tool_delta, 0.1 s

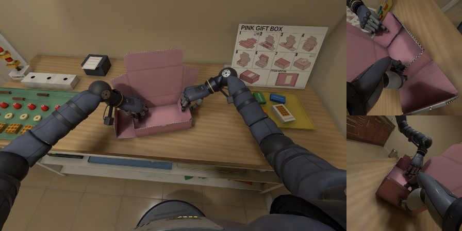R 59 545 432, -33 94 -6, -92 -34 -21, 12, tips 15 25 124, 18 58 125, 6 45 63, -10 40 64, -21 38 59. L -180 574 414, -19 97 18, -96 -15 -23, 7, tips 21 -57 117, 23 -70 124, 4 -86 125, -12 -87 121, -27 -85 110. Base. Head -8 54. Camera 602, 0 81 59, 100 0 0

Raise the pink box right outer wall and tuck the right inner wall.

R501490516509505502488t502516495i502481492m500499504r500501497l501501497 L499499509498501501493t501482487i498516496m500499500r500499500l500499499 B500500500
